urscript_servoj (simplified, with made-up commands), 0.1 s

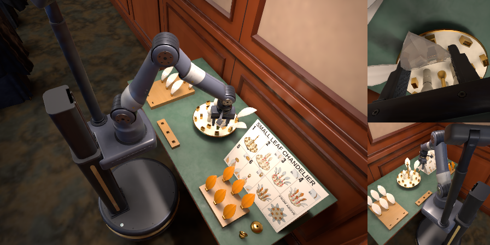R joints 27 38 89 7 53 89, 473 -187 165, 5 9 -99, -86 51 0, 55. Torso joints 559. Base. Camera -55 -752 1096, 31 55 -78, 88 -48 1
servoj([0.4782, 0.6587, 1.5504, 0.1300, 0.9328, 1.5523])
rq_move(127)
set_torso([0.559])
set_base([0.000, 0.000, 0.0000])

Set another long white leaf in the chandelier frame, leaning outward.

servoj([0.4798, 0.6740, 1.5568, 0.1324, 0.9115, 1.5469])
rq_move(185)
